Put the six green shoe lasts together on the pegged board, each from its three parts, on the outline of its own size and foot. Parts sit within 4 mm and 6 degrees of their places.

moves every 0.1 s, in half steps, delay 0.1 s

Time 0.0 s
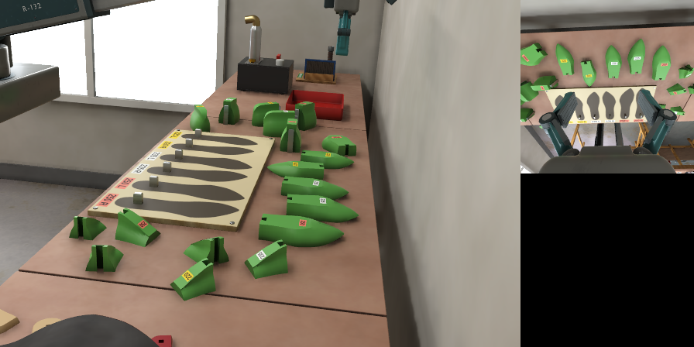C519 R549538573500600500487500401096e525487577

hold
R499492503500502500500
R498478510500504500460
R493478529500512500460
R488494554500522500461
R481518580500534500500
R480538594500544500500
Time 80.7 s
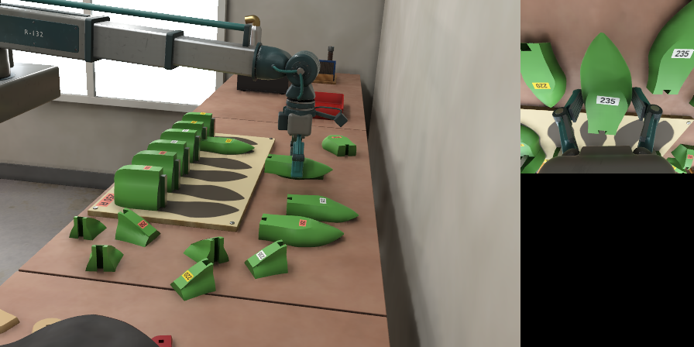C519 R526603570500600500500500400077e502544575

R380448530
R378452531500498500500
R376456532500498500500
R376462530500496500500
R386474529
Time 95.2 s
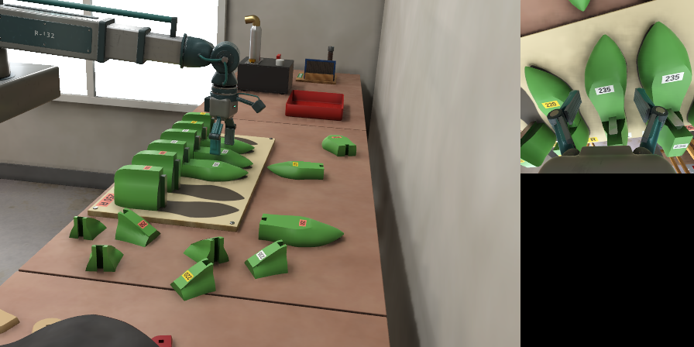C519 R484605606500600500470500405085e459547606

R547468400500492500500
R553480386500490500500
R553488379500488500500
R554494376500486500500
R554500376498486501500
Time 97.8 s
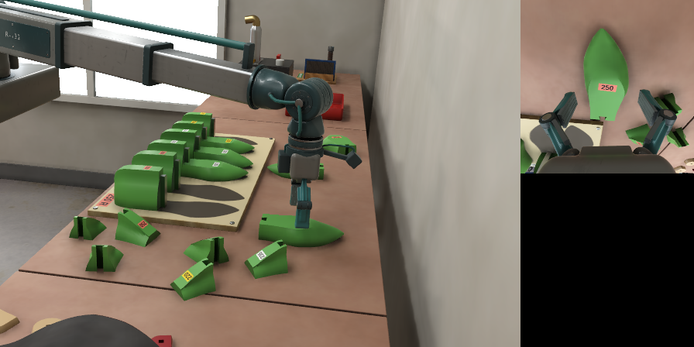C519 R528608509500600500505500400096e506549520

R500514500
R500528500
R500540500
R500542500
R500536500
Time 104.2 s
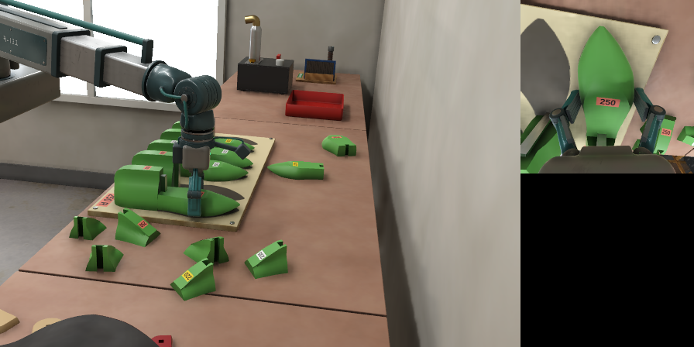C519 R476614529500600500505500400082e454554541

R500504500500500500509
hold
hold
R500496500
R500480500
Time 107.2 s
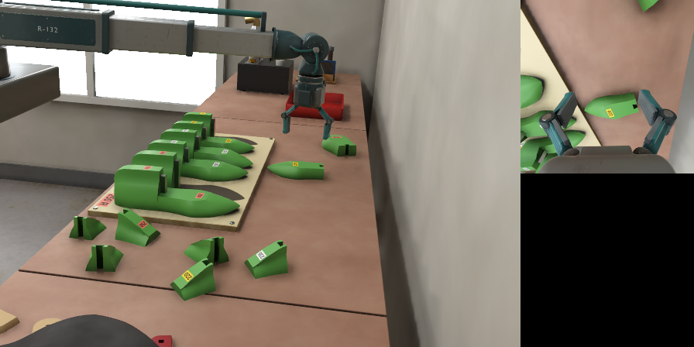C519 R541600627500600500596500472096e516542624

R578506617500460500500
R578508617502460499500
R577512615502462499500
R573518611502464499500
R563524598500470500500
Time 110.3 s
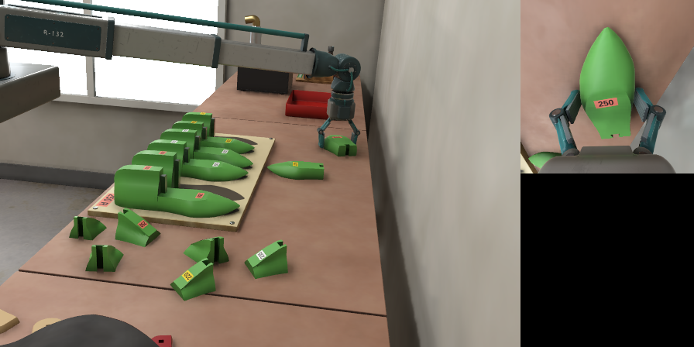C519 R564616662500600500599500511082e540556656

R463440452502520499500
R440440425502532499500
R426446408500542500500
R422456401500546500500
R422464401498550501500
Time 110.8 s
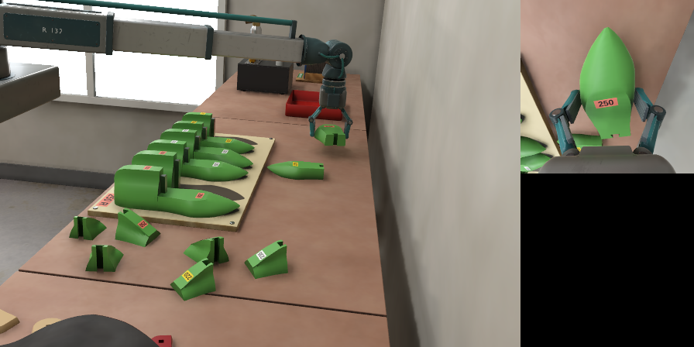C519 R555605650500600500600500492082e532548647

R426470403500550500500
R426472408500550500500
R430476411500550500500
R431478412498550501500
R431480412498550501500
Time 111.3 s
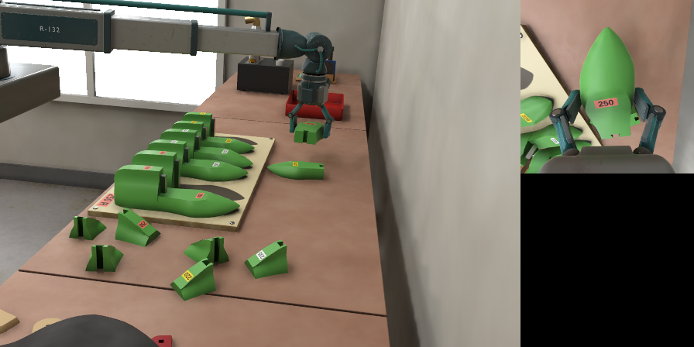C519 R539600630501600500591500457082e516542629

R432480414500548500500
R433480416500548500500
R435480417500548500500
R435480417498550501500
R435480417500550500500
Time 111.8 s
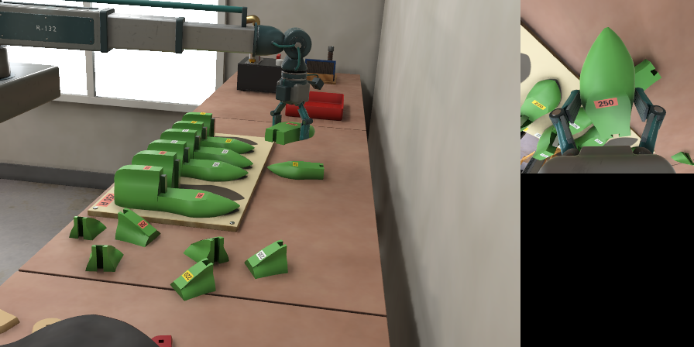C519 R525596613500600500570500429082e501539613

R435480417500550500500
R433480418500550500500
R433480416498550501500
R432480414498548501500
R432480414500548500500
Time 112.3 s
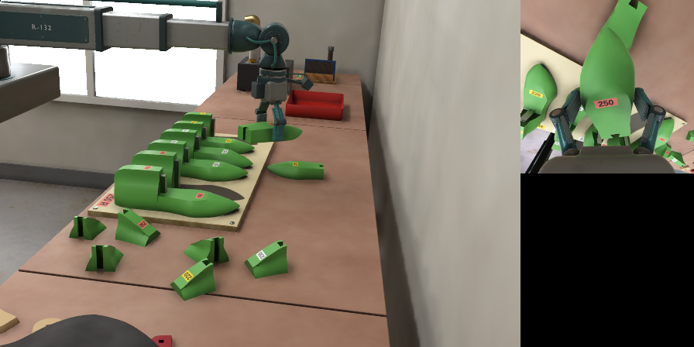C519 R512592595500600500540500408082e488535598

R431480412500550500500
R430480411500550500500
R429480409501550502500
R427482405501548502500
R423486403498548501500
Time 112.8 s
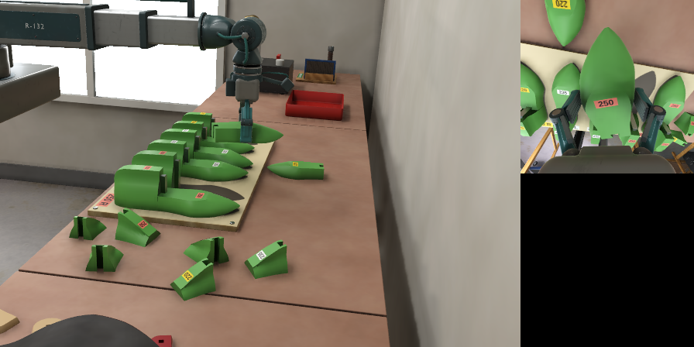C519 R496588574500600501501501400082e471531579

R423492403498546501500
R425500406498544501500
R438508422500536500500
R455520445500524500500
R474524468500514500500
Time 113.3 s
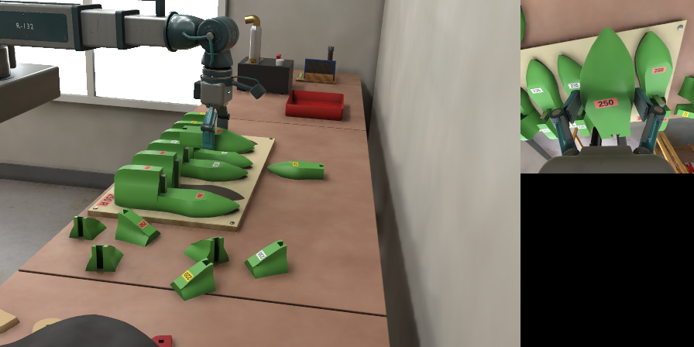C519 R482588558500600500474500403082e459531566

R488524486
R497516495
R499510498
hold
hold
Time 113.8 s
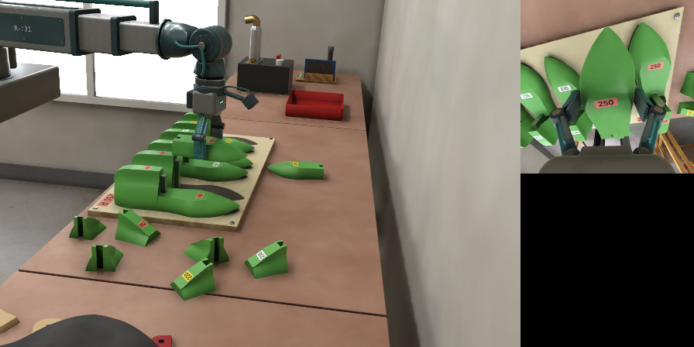C519 R480592555500600500470500405082e456535563

hold
hold
R500508500
R501518502
R499524503
R499522503
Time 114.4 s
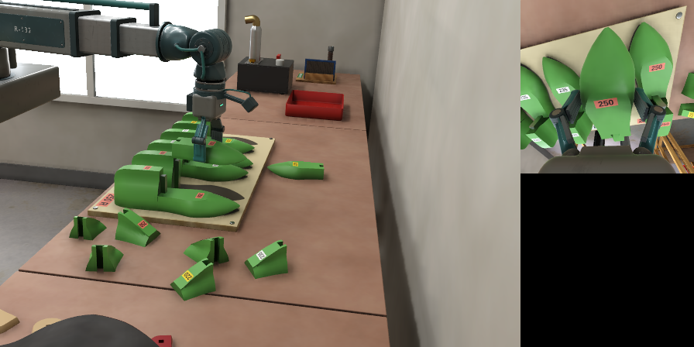C519 R480595555500600500470500405082e456537563

R498518501
R500516500
R500518500
R500520500
R500522500
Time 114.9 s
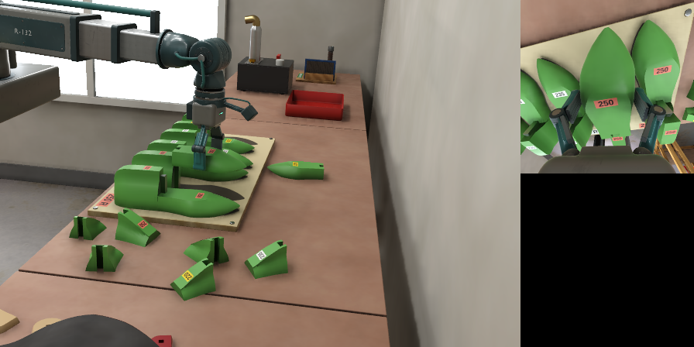C519 R480599555500600500470500405082e456541563

R500522500
R500516500
hold
hold
hold
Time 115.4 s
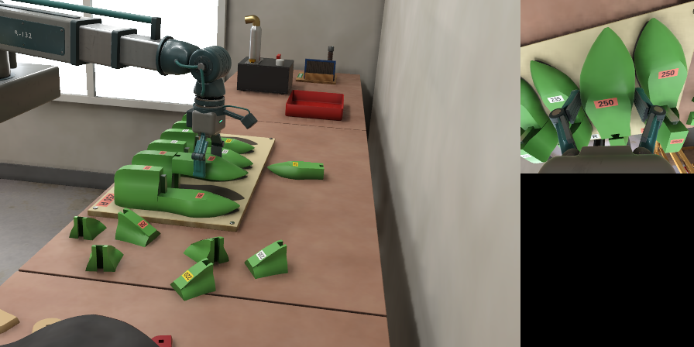C519 R480602555500600500470500405082e456544563

R500518500
R500536500
R500554500
R500556500
R500548500
R500536500
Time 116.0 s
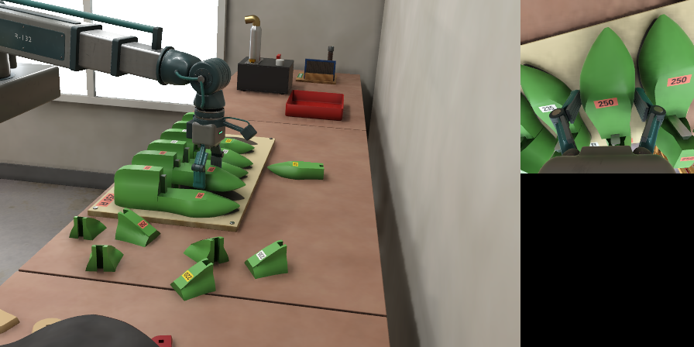C519 R480610555500600500470500405082e456550563

hold
R500510500498500501510
R500506500498500501509
hold
R500500500500500500500
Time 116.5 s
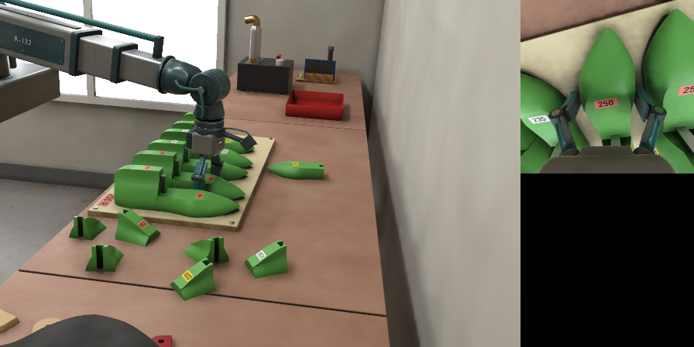C519 R480614555500600500470500405086e457554563

R500494500
R500480500
R500460500
R501440502500496500500
R506432506500490500497
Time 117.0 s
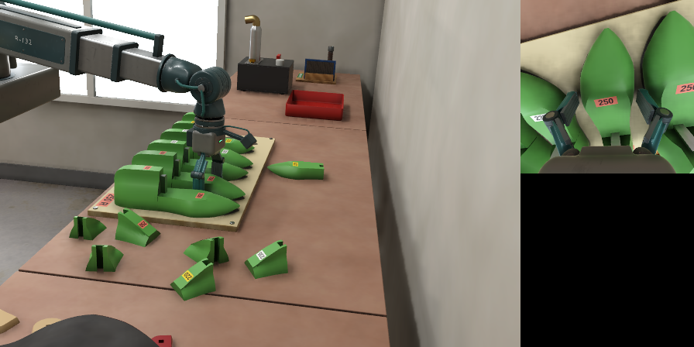C519 R480611555500600500470500405091e456550563

R516442512500478500500
R524458519500468500500
R529474525500458500500
R530484527500454500500
R530490527500452500500
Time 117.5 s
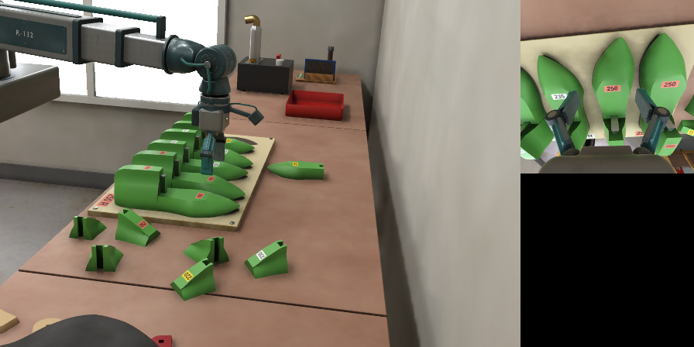C519 R484601558500600500489500401088e460542566

R530492527500452500500
R529494525500452500500
R529496525500452500500
R528496523500452500500
R528498523500452500500
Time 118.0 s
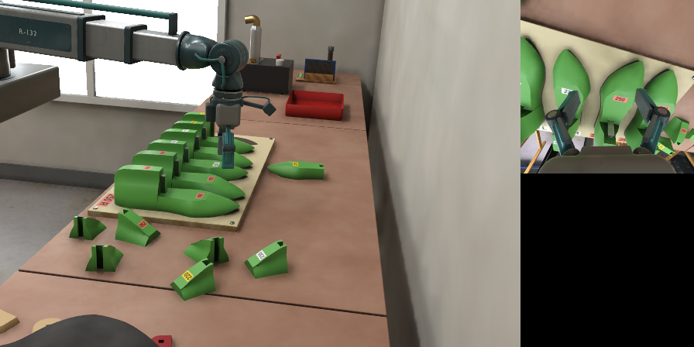C519 R489599563500600500521500402088e465541570

R527498522500452500500
R526498523500452500500
R526500523500452500500
R526500523500450500500
R526500523500450500500
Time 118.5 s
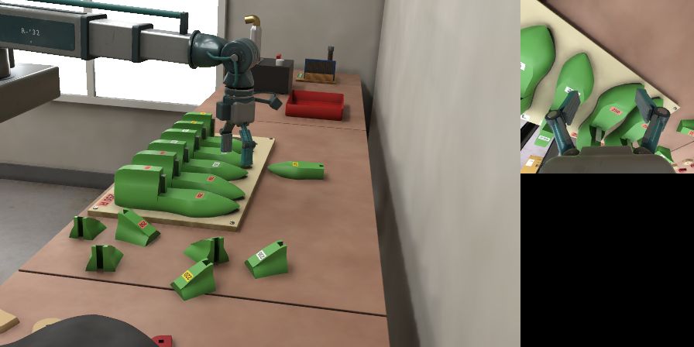C519 R496599568500600499556500417088e472541575

R525500521500452500500
R525500521500452500500
R525500521500452500500
R525500521502452499500
R525500521502452499500
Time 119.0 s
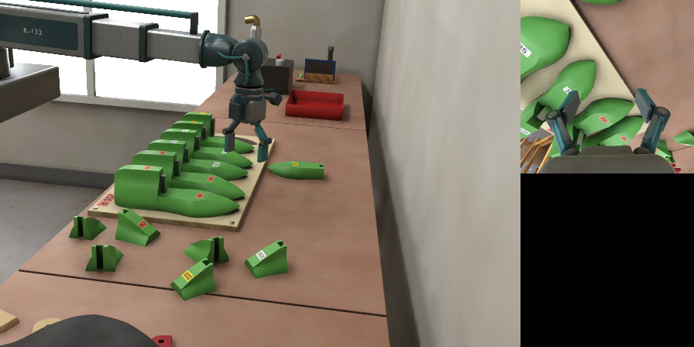C519 R501599573500600499581500442088e477541578

R525500521500452500500
R525502521500452500500
R525502521500452500500
R525502521500452500500
R525502521500450500500
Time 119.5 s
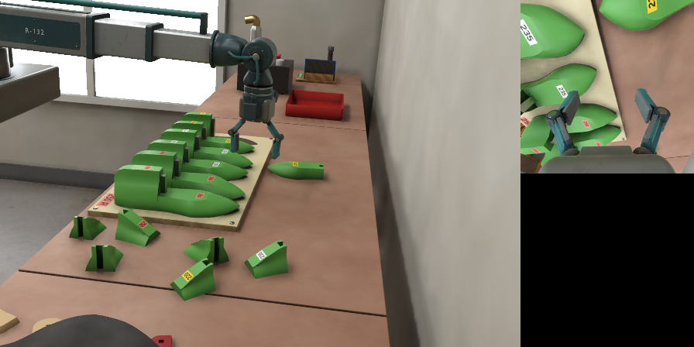C519 R506599577500600500596500473088e482541582

R525502521500450500500
R525502521500452500500
R525500521500452500500
R525502521500452500500
R525502521500452500500
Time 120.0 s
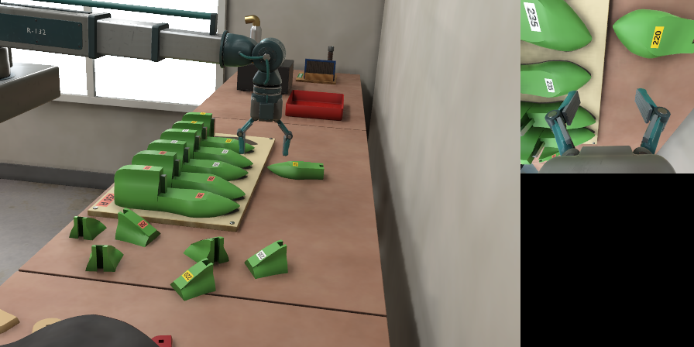C519 R511599582500600500600500509088e487541585

R525502521500452500500
R526502523500452500500
R526502523500452500500
R526504523500452500500
R526504523500452500500
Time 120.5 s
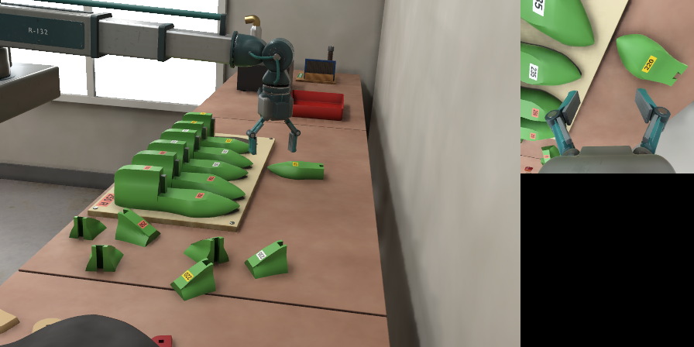C519 R516600586500600500592500539088e491542588

R526504523500452500500
R527504522502452499500
R527506522502452499500
R528506523500452500500
R529508525500450500500
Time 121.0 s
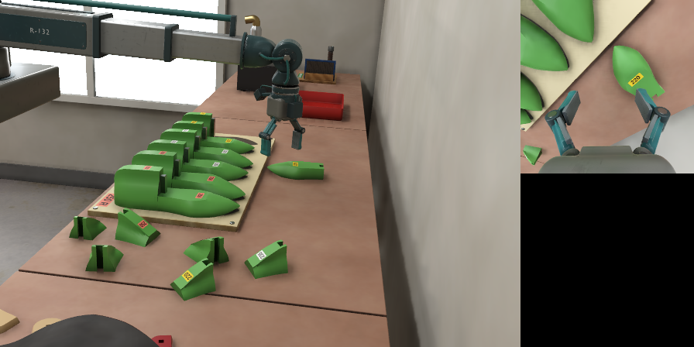C519 R521601590500600500573500569088e496543592

R529508525500450500500
R529510525500452500500
R529512525500452500500
R530514527500454500500
R528518523500458500500
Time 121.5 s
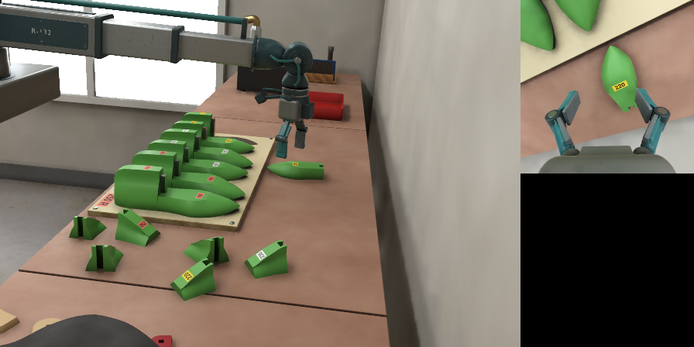C519 R528603596500600500541500591088e504545598

R525520521500466500500
R517522516500476500500
R512522510500484500500
R505518504
R503512501
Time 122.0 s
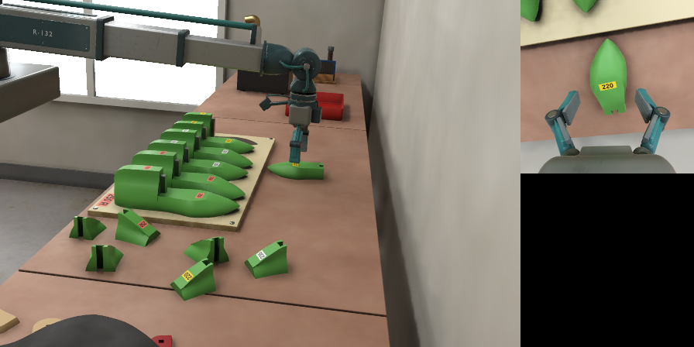C519 R532607600500600500521500598088e508549600

hold
hold
hold
R499512503
R499524503
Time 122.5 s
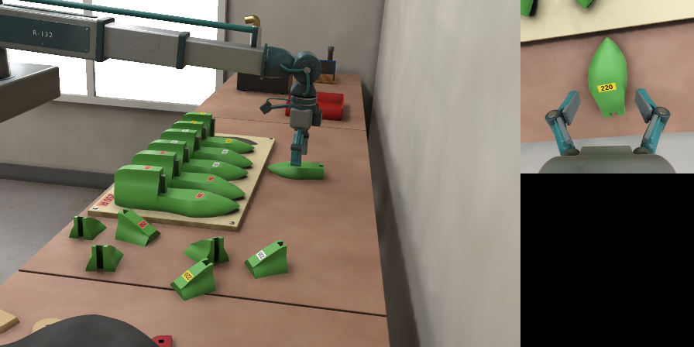C519 R532608600500600500521500598088e508549600

R499534503
R501536502
R500532500
R500526500
hold
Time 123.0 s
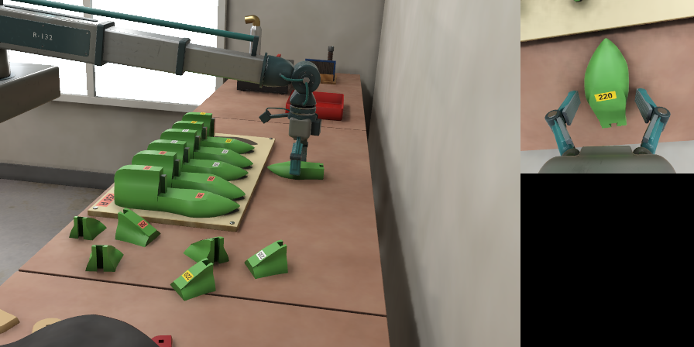C519 R532615600500600500521500598088e508554601

hold
hold
R500500500502498499460
R500500500502498499460
R500500500500500500460
hold
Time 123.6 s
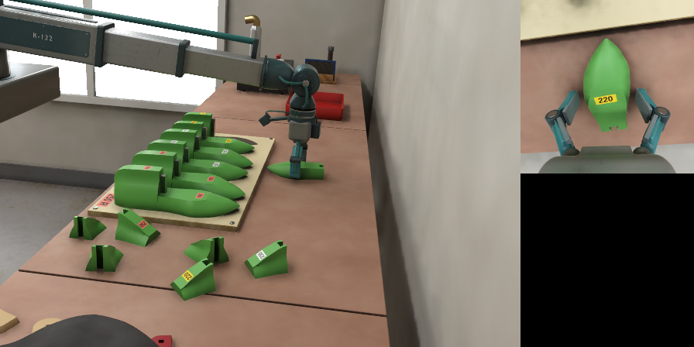C519 R532616600500600500520500598088e508556601

R500500500500500500460
R500500500500500500460
R500500500500500500490
R500500500500500500490
R500490500500500500490
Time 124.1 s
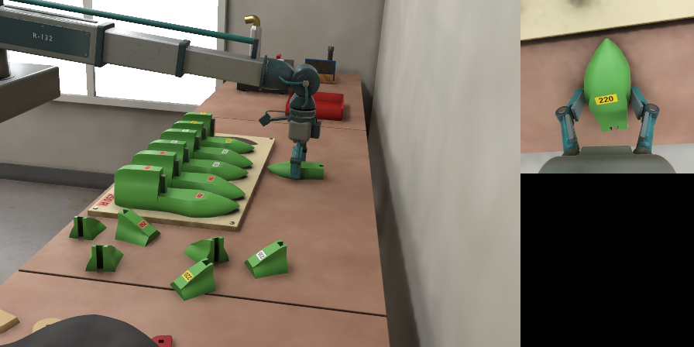C519 R532616600500600500520500598072e508556601

R500470500
R497452506500506500500
R490444515500518500500
R481448524500530500500
R478456530500540500500
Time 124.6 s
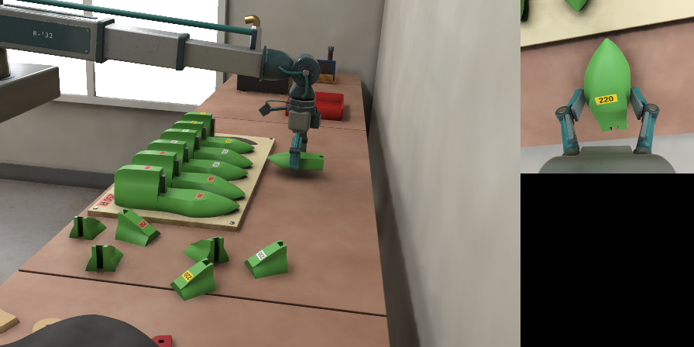C519 R531609601500600500526500597072e507551601

R475464534500544500500
R474472536500548500500
R473478535500548500500
R475480534500550500500
R476482531500548500500
